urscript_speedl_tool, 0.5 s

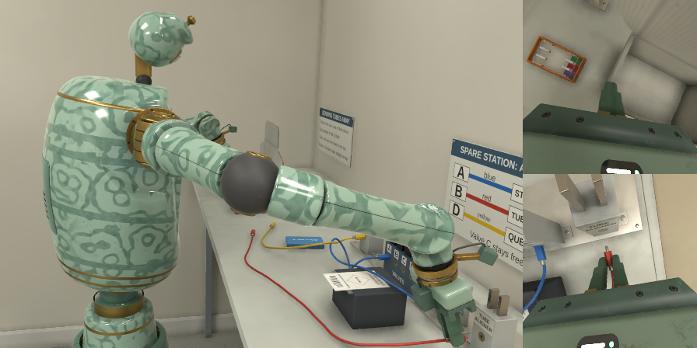R 342 447 740, 35 93 7, 21 0 -98, 12. L -93 409 1758, 45 86 23, 44 1 -90, 0. Base. Camera 506, 1 23 97, 100 -3 0

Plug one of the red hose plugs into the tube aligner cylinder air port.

speedl(in_tool([0.055, 0.001, 0.018, -0.01, 0.02, -0.01]), a=5) # right
rq_move(255) # right
speedl(in_tool([0.000, 0.000, 0.000, 0.00, 0.00, 0.00]), a=5) # left
rq_move(255) # left
set_base([0.000, 0.000, 0.000])
